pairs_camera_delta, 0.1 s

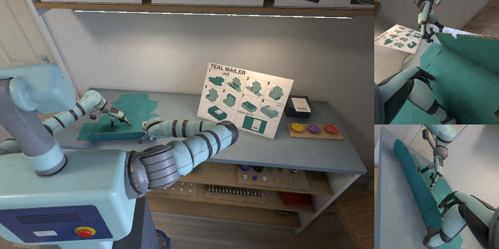R -199 51 1054, -8 59 80, -50 -72 48, 31, tips 12 10 91, 13 70 91, 5 37 62. L -355 4 1148, 2 71 71, -100 4 -2, 63, tips 12 13 102, 13 -89 104, 5 -37 63. Base. Camera 820, -1 -71 -71

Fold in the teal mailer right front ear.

R: position x=+0 y=-1 z=+2 rotation rx=+0.0 ry=+0.0 rz=+0.0 grip=-1 thumb thumb_x=+0 thumb_y=+0 thumb_z=+0 index index_x=+0 index_y=+0 index_z=+0 middle middle_x=+0 middle_y=-1 middle_z=+0 | L: position x=-1 y=+7 z=+7 rotation rx=-0.3 ry=+0.0 rz=+0.0 grip=-15 thumb thumb_x=+2 thumb_y=-5 thumb_z=+2 index index_x=+1 index_y=-1 index_z=+0 middle middle_x=+0 middle_y=+1 middle_z=+0 | base forward=+0 left=+0 turn_left=+0.0
